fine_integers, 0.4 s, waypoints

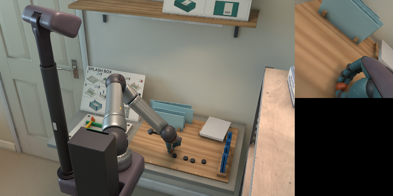R 480 -121 30, 0 0 -100, 100 0 0, 14, tips 15 33 124, 23 61 125, 7 62 125, -9 40 58, -21 40 53. Base. Camera -816 -474 1202, 80 30 -53, 35 -94 -1
48009,-12091,2963,-22238,-22185,31,1412,1511,3258,12428,2337,6109,12514,662,6231,12519,-945,4037,5768,-2133,4017,5258,0,0,0

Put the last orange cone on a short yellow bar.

47594,-6189,5234,-20219,-24091,121,0,1609,3925,12227,2301,5696,12362,646,5895,12360,-1026,4222,5660,-2131,4113,5178,3,1,0
